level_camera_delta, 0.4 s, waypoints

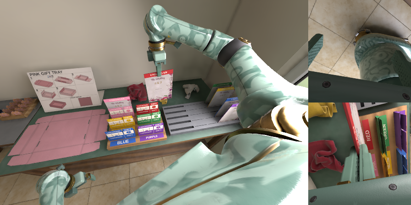R 24 288 458, 9 100 1, 18 0 -98, 3. L -383 699 35, 0 100 0, 85 0 53, 110. Base. Head -32 48. Camera 1434, 0 74 67, 100 0 0

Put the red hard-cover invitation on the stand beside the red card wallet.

R411500497501500499497 L500500500500500500500 B500500500
